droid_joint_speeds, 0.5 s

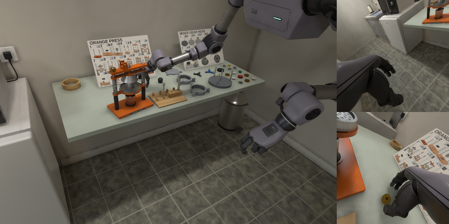R joints -5 25 75 1 -40 43, 421 -522 825, 0 0 -100, 82 -57 0, 51, tips 15 14 124, 23 80 126, 5 80 125, -11 40 66, -27 38 60. L joints -48 12 139 15 -60 5, 200 256 948, -14 -15 -98, -99 10 12, 59, tips 15 -9 124, 24 -84 125, 5 -84 126, -11 -40 66, -27 -37 60. Torso joints 690. Base. Camera 713 649 1479, -31 -75 -58, -94 35 6

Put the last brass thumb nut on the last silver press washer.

[0.02, -0.02, -0.05, -0.01, 0.03, -0.01, 0.51, 0.000, 0.007, 0.000, -0.001, -0.006, 0.001, 0.000, -0.008, 0.000, 0.000, 0.000, 0.000, 0.000, 0.000, 0.000, 0.00, 0.00, 0.00, 0.00, 0.00, 0.00, 0.38, 0.000, 0.000, 0.000, 0.000, 0.000, 0.000, 0.000, 0.000, 0.000, 0.000, 0.000, 0.000, 0.000, 0.000, 0.000, 0.000, 0.000, 0.000, 0.000]
